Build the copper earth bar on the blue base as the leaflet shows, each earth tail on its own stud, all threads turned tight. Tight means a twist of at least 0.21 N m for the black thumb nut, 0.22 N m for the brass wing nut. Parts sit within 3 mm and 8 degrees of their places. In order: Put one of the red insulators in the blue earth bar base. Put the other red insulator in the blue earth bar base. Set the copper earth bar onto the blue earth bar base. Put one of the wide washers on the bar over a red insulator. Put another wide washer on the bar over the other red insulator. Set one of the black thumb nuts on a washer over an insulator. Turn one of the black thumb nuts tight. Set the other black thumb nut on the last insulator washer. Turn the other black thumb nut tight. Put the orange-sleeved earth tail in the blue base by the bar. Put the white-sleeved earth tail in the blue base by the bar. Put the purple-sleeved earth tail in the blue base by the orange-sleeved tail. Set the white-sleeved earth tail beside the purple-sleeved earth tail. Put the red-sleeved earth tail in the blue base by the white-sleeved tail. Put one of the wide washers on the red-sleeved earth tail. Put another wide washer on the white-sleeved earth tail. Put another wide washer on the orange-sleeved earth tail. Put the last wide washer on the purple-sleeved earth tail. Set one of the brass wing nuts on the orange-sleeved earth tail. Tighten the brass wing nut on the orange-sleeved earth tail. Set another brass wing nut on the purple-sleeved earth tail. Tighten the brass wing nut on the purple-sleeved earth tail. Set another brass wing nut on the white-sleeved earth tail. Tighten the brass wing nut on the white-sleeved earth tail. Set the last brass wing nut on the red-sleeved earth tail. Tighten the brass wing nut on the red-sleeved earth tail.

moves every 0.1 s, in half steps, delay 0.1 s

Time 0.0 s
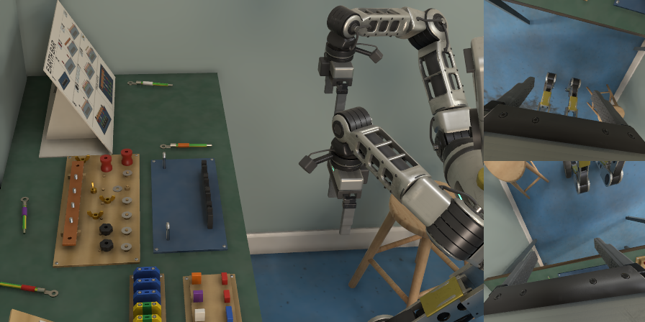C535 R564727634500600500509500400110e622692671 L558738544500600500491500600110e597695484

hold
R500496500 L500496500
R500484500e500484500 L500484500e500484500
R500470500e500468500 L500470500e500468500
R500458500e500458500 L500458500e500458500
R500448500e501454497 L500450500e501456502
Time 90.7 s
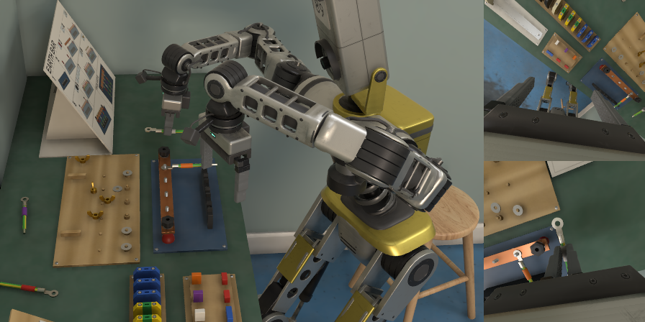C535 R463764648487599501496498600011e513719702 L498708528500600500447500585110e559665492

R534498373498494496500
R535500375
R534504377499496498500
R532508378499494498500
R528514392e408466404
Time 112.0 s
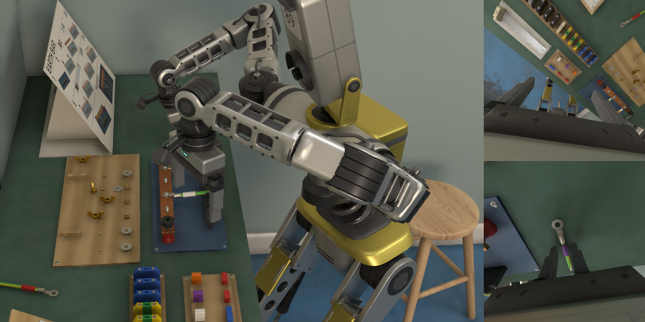C535 R474782670527596505482500598026e521702693 L486708513500600500442500581110e550665481

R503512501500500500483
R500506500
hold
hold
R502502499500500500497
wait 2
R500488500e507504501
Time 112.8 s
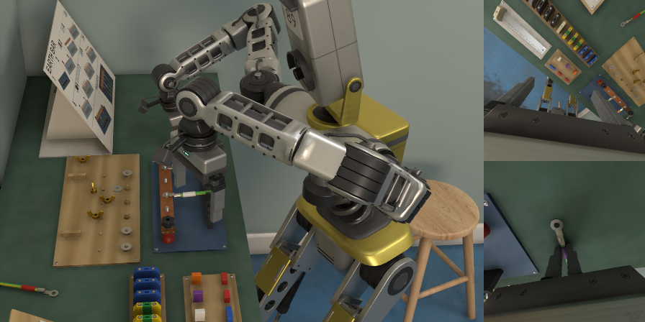C535 R474784670527596505481500598011e520702693 L486708513500600500442500581110e550665481

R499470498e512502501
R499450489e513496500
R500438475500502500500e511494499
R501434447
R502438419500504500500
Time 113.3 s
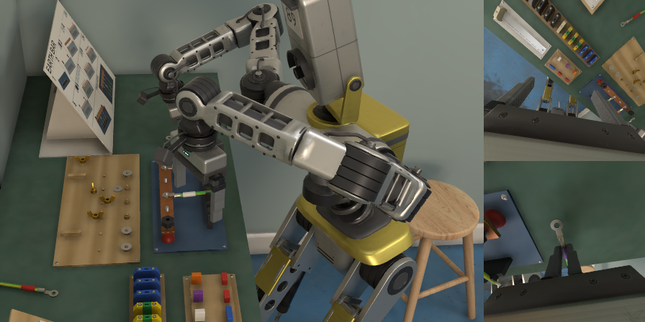C535 R474772666526596505482500598012e522701693 L486708513500600500442500581110e550665481

R503450399500504500500
R502464390499504498505
R503476383497504499504e411520495
R505484382498504501500e393528482
R504494384498504501500
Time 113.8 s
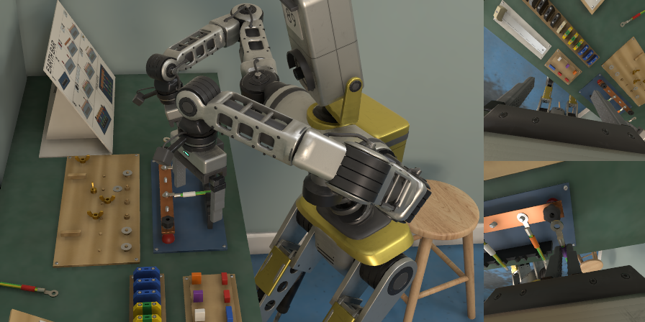C535 R475761637526596504485500599011e502705691 L486708513500600500442500581110e550665481

R504506389499504498500
R504520410499504498500
R504528435498504501500
R503528467
R502522490
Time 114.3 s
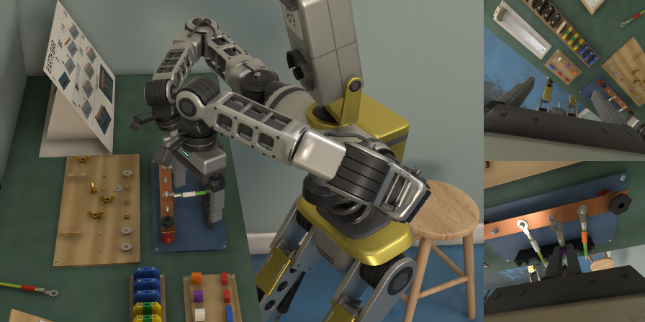C535 R476765614526596503488500599011e479709682 L486708513500600500442500581110e550665481

R500514500
hold
hold
hold
R498496501499500494500
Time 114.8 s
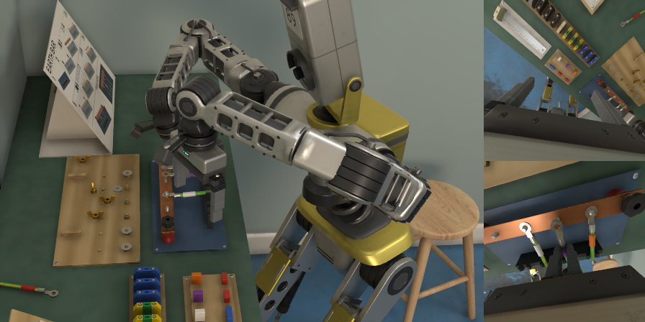C535 R476768614526596503489500599011e479709682 L486708513500600500442500581110e550665481

R497492499499500485500
R497492499497500481500
R500500500
R501508502
R500512500
